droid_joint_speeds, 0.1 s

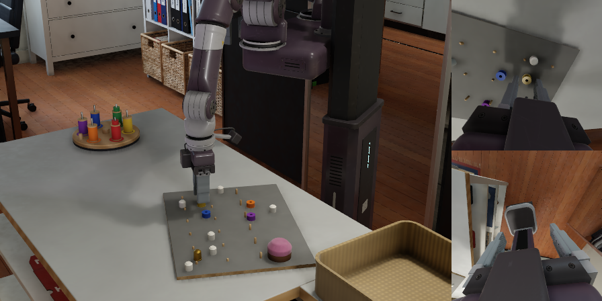R joints -14 5 30 121 0 24 14, 327 -123 217, 0 0 -100, 0 -100 0, 94. L joints 98 53 27 74 1 26 -56, -3 623 41, 1 0 -100, 68 -73 0, 34. Torso joints 803. Base. Camera -808 1871 789, 47 -79 -39, -86 -50 -1

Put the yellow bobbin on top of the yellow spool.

[0.01, 0.00, 0.00, 0.00, 0.00, 0.00, -0.01, 0.00, 0.00, 0.13, 0.02, -0.09, 0.00, -0.06, 0.00, 0.64, 0.000, 0.000, 0.000, 0.00]
